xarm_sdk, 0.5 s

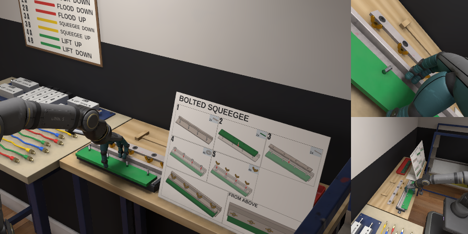R 515 64 47, 0 0 -100, 100 -1 0, 54, tips 13 6 105, 18 71 106, 4 74 105. Base. Camera -307 -802 784, 71 54 -45, 60 -80 -2
arm.set_servo_cartesian([515.4, 64.2, 47.5, 179.9, -0.1, 89.6])
arm.set_gripper_position(572)
arm.move_thumb(13.0, 5.9, 104.8)
arm.move_index(17.8, 71.2, 105.5)
arm.move_middle(3.6, 74.1, 105.3)
base.move(0.0, 0.0, 0.0)

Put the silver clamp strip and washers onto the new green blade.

arm.set_servo_cartesian([523.4, 96.1, 73.8, 179.9, 0.0, 90.5])
arm.set_gripper_position(550)
arm.move_thumb(13.0, 6.9, 104.8)
arm.move_index(17.8, 71.4, 105.5)
arm.move_middle(3.6, 72.0, 105.3)
base.move(-0.2, 0.1, 0.0)
